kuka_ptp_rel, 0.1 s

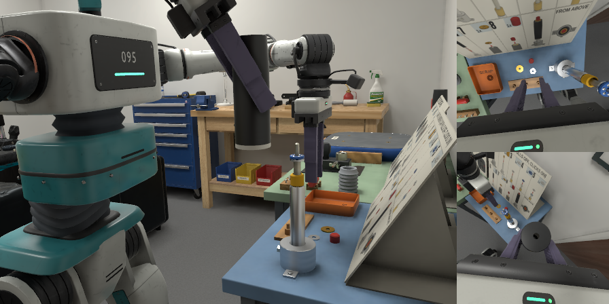R joints 137 51 -109 123 -75 67 -139, 443 -135 1131, 43 25 -87, 50 -86 0, 49. L joints 95 34 -94 94 -86 89 -127, 484 151 949, 0 0 -100, -12 -99 0, 35. Torso joints 368. Base. Camera 580 -641 1167, -34 92 -20, 94 33 -4

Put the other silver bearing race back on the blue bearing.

R: GRIP(39.3)
L: PTP_REL {A1 -2.27, A2 -0.13, A3 -1.07, A4 -0.26, A5 -2.04, A6 -2.20, A7 0.04}
